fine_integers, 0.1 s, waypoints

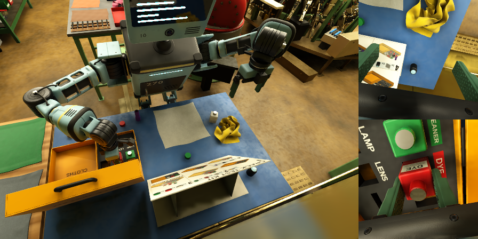R 467 -316 64, 1 -1 -100, 100 0 1, 39. L 470 240 339, 0 0 -100, 0 100 0, 110. Base. Camera 864 -199 812, -56 24 -80, 32 95 6
46734,-31612,6419,22180,22086,62,3929,47045,24010,33869,7,-31410,0,11000,0,0,0

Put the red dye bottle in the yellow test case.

46734,-31614,5761,22220,22189,133,3151,47043,24018,33868,8,-31409,2,11000,-47,1,1
